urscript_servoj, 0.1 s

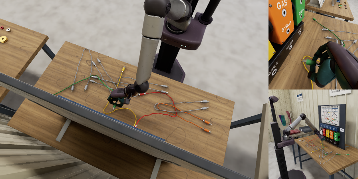R joints 17 52 16 92 92 -45 -17, 648 -159 105, 45 -1 -89, -4 -100 0, 3, tips 17 34 107, 19 57 108, 6 45 62, -10 43 55, -22 42 50. Torso joints 702. Base. Camera 837 43 998, -34 -14 -93, -39 92 0
servoj([0.2910, 0.9017, 0.2825, 1.5985, 1.6105, -0.7925, -0.2935])
rq_move(248)
set_thumb([0.017, 0.034, 0.107])
set_index([0.019, 0.057, 0.108])
set_middle([0.006, 0.045, 0.062])
set_ring([-0.010, 0.043, 0.055])
set_little([-0.022, 0.042, 0.050])
set_torso([0.702])
set_base([0.000, 0.000, 0.0000])

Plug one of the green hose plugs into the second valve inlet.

servoj([0.2083, 1.0120, 0.2968, 1.4865, 1.6369, -0.8632, -0.2673])
rq_move(255)
set_thumb([0.018, 0.043, 0.101])
set_index([0.020, 0.046, 0.102])
set_middle([0.006, 0.045, 0.063])
set_ring([-0.010, 0.044, 0.055])
set_little([-0.021, 0.042, 0.051])
set_base([0.000, 0.000, 0.0001])
